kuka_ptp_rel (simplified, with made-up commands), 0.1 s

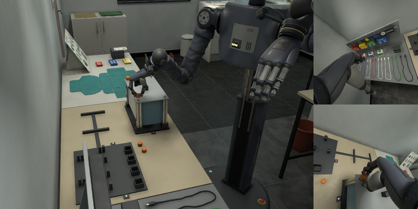R joints 12 13 -3 120 -20 -111 51, 469 -334 1027, 0 0 -100, 52 -86 0, 15, tips 15 30 124, 24 60 125, 6 61 125, -10 43 56, -22 42 51. L joints 99 58 -72 92 75 -84 33, 599 330 1325, 0 0 -100, -100 0 0, 96, tips 15 12 123, 21 -106 124, 4 -106 125, -13 -107 122, -28 -104 102. Torso joints 850. Base. Camera 1279 595 1638, -63 -62 -48, -70 71 1

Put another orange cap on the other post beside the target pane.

R: PTP_REL {A1 -0.35, A2 -0.13, A3 -0.10, A4 -0.26, A5 -0.12, A6 0.54, A7 0.29}
R: GRIP(0.4)
